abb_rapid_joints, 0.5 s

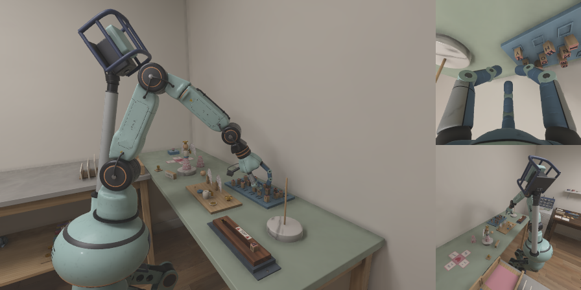R joints 26 7 115 16 17 -71, 468 -230 101, 45 -21 -86, 78 57 27, 27, tips 0 -22 146, 19 11 146, -19 11 146. Torso joints 135. Base. Camera -83 -887 458, 46 86 -22, 88 -47 -2
MoveAbsJ [26.4,7.1,115.3,16.4,17.5,-71.2], vmax, fine, tool0;
g_MoveTo 27.3;
Set_thumb [0.0,-21.6,146.1];
Set_index [18.8,11.1,146.4];
Set_middle [-18.6,10.8,146.0];
Set_torso [135.3];
Set_base [0.0,0.0,0.0];

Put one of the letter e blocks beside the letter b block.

MoveAbsJ [13.8,21.5,85.9,3.5,48.3,-48.3], vmax, fine, tool0;
g_MoveTo 27.4;
Set_thumb [0.0,-21.7,146.1];
Set_index [18.9,11.2,146.3];
Set_middle [-18.7,10.9,146.0];
Set_base [-0.1,-0.1,0.0];
